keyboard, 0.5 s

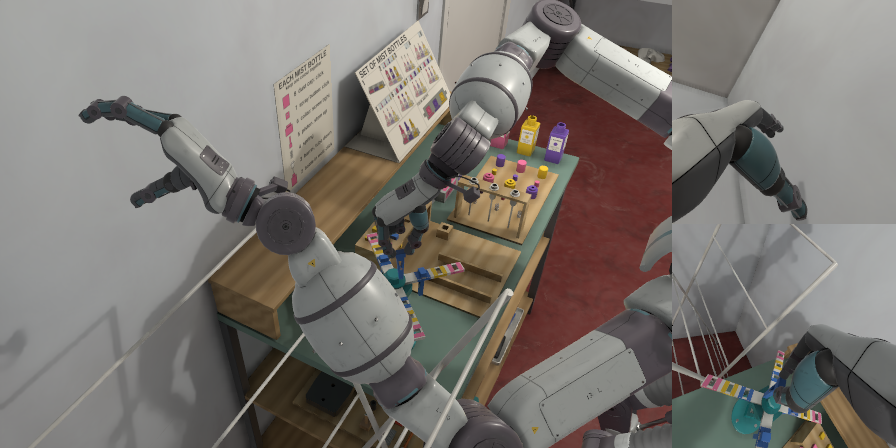R 100 830 876, 3 100 0, -99 3 -10, 7, tips 22 38 153, 24 74 155, 9 56 78. L -319 456 685, -97 18 16, 17 98 -10, 119, tips 21 14 152, 30 -130 154, 6 -130 154. Camera 1158, -2 65 76, 100 4 0

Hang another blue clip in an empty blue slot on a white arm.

R> a4 f27 s32 q7 x7
